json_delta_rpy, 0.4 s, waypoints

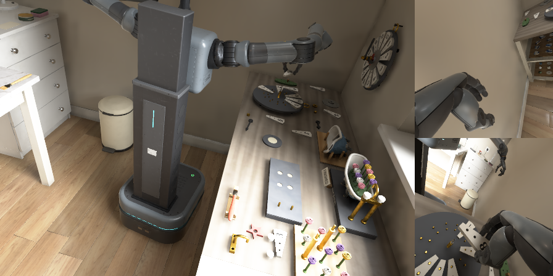R 480 -468 937, 0 0 -100, 19 98 0, 32, tips 16 22 123, 26 69 124, 6 70 124, -13 42 57. L 526 342 952, 1 0 -100, -87 50 -1, 40, tips 17 -18 124, 26 -75 125, 6 -75 125, -13 -40 67. Base. Camera -1096 -501 1530, 77 21 -60, 36 -92 15

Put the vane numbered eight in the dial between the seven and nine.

{"right": {"position": {"x": 26.9, "y": 64.1, "z": -56.1}, "rotation": {"roll": -0.2, "pitch": 0.7, "yaw": 45.5}, "grip": 0.18, "thumb": {"thumb_x": 2.6, "thumb_y": 25.6, "thumb_z": -7.1}, "index": {"index_x": -1.0, "index_y": -11.5, "index_z": -2.9}, "middle": {"middle_x": 0.0, "middle_y": -12.8, "middle_z": -4.3}, "ring": {"ring_x": 0.2, "ring_y": -0.8, "ring_z": 0.7}}, "left": {"position": {"x": 0.2, "y": 0.4, "z": -0.3}, "thumb": {"thumb_x": -0.1, "thumb_y": 0.0, "thumb_z": 0.0}, "index": {"index_x": -0.4, "index_y": -0.1, "index_z": 0.0}, "middle": {"middle_x": 0.0, "middle_y": -0.1, "middle_z": 0.0}, "ring": {"ring_x": -0.3, "ring_y": -0.8, "ring_z": -0.5}}}
